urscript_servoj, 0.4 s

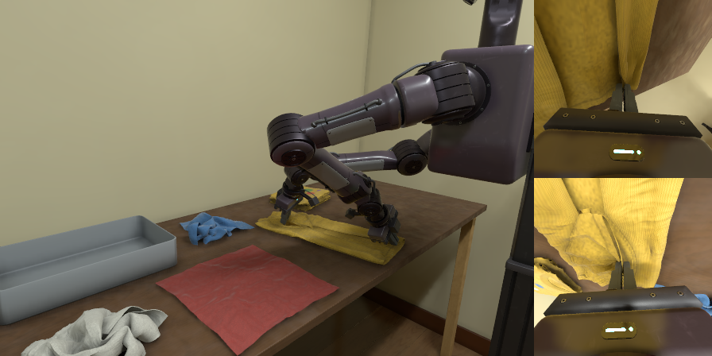R joints 44 -14 -53 48 -20 -78 58, 591 98 830, 37 -16 -92, -17 96 -23, 2. L joints 69 38 -122 117 -15 -11 -27, 258 -48 824, -9 -68 -73, 13 -73 67, 3. Torso joints 770. Base. Camera -195 935 1271, 70 -67 -25, -69 -73 2
servoj([0.7714, -0.2364, -0.9187, 0.8361, -0.3547, -1.3639, 1.0193]) # right
rq_move(249) # right
servoj([1.1971, 0.6547, -2.1257, 2.0447, -0.2640, -0.1869, -0.4767]) # left
rq_move(249) # left
set_torso([0.770])
set_base([0.000, 0.000, 0.0000])

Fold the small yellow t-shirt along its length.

servoj([0.7693, -0.2312, -0.9158, 0.8422, -0.3575, -1.3662, 1.0178]) # right
rq_move(212) # right
servoj([1.2022, 0.6445, -2.1170, 2.0461, -0.2756, -0.1860, -0.4643]) # left
rq_move(214) # left
